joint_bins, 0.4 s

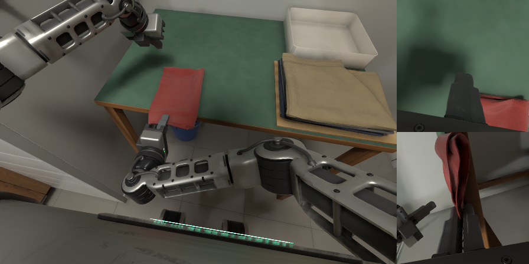R joints 46 -16 -112 75 -26 -101 -162, 394 152 787, 98 1 -18, -18 1 -98, 4. L joints 65 39 -61 77 -123 65 -147, 638 225 866, 54 -14 -83, -6 -99 14, 0. Torso joints 355. Base. Head 9 58. Camera 108 10 1213, 52 8 -85, 15 -99 0

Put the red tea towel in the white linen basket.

136 131 140 144 138 122 116 9 130 126 128 125 129 129 126 8 128 128 128 128 128 128
